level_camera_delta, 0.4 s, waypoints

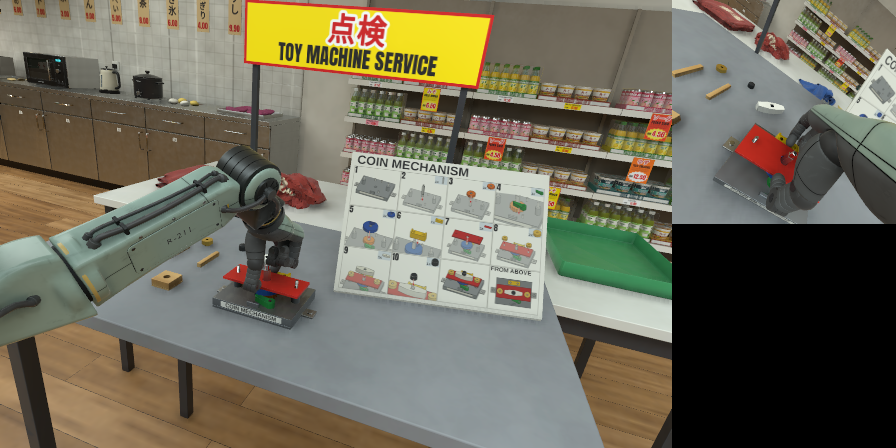R -92 370 652, -4 100 3, 32 -1 95, 33, tips 21 21 133, 21 93 135, 8 54 76, -14 52 68. Base. Camera 419, 4 35 93, 99 -10 0

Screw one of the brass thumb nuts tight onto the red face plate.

R500477500500500500503t498499503i499501503m500499505r500498505 B500500500
